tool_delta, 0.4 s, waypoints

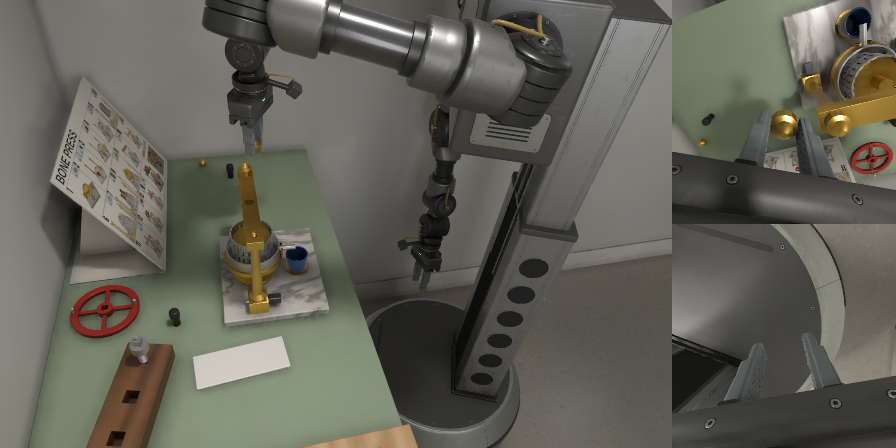R 337 1175 1066, -7 97 -23, -31 19 93, 40. L -139 570 882, -1 100 1, -28 0 -96, 27. Base. Camera 1572, 4 66 75, 100 -6 0

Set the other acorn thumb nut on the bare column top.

R500499500 L521551444500501430474 B500500500
